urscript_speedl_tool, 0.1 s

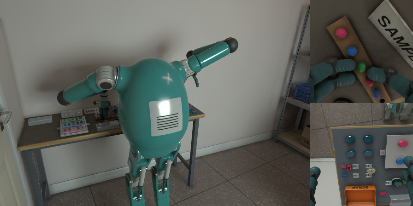R 267 501 1578, 1 100 0, -92 1 -40, 126, tips 0 -75 146, 12 74 147, -12 74 147. L -356 713 1455, 0 100 1, 12 -1 99, 17, tips 0 18 129, 12 -16 130, -12 -16 131. Base. Camera 722, 1 38 93, 100 -1 0

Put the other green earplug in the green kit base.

speedl(in_tool([0.000, 0.000, 0.000, 0.00, 0.00, 0.00]), a=5) # right
rq_move(0) # right
set_thumb([0.000, 0.000, 0.000]) # right
set_index([0.000, 0.000, 0.000]) # right
set_middle([0.000, 0.000, 0.000]) # right
speedl(in_tool([0.000, 0.000, -0.010, 0.00, 0.00, 0.00]), a=5) # left
rq_move(230) # left
set_thumb([0.000, -0.034, -0.005]) # left
set_index([0.000, 0.042, 0.003]) # left
set_middle([0.000, 0.039, -0.001]) # left
set_base([0.000, 0.000, 0.00])
